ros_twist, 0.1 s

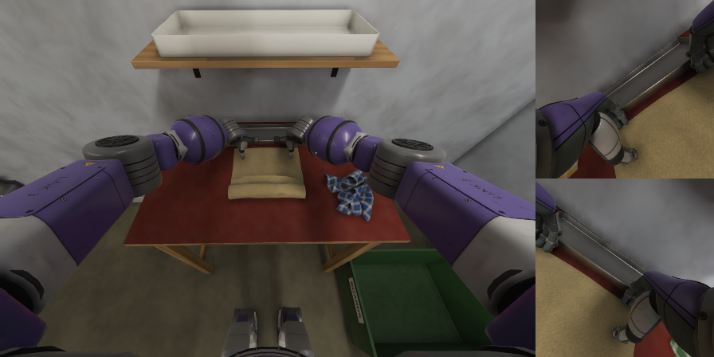R 639 -95 15, 1 0 -100, 100 1 1, 44, tips 14 17 125, 21 76 125, 4 76 125, -13 76 121. L 637 103 15, 1 0 -100, -100 0 -1, 44, tips 15 -17 124, 21 -77 125, 4 -76 125, -12 -77 122. Base. Head 0 54. Camera 97 0 568, 58 0 -81, 0 -100 0

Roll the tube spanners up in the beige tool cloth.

right_twist: {linear: {x: -0.017, y: 0.001, z: 0.000}, angular: {x: 0.00, y: 0.00, z: 0.00}}
right_gripper: {position: 0.034}
right_thumb: {thumb_x: 0.000, thumb_y: 0.015, thumb_z: 0.000}
right_index: {index_x: 0.000, index_y: -0.012, index_z: 0.000}
right_middle: {middle_x: 0.000, middle_y: -0.011, middle_z: 0.000}
right_ring: {ring_x: 0.000, ring_y: -0.015, ring_z: 0.000}
left_twist: {linear: {x: -0.012, y: -0.001, z: 0.000}, angular: {x: 0.00, y: 0.00, z: 0.00}}
left_gripper: {position: 0.034}
left_thumb: {thumb_x: 0.000, thumb_y: -0.010, thumb_z: 0.000}
left_index: {index_x: 0.000, index_y: 0.010, index_z: 0.000}
left_middle: {middle_x: 0.000, middle_y: 0.015, middle_z: 0.000}
left_ring: {ring_x: 0.000, ring_y: 0.012, ring_z: 0.000}
cmd_vel: {linear: {x: 0.000, y: 0.000}, angular: {z: 0.00}}
head: {pan: 0.00, tilt: 0.00}
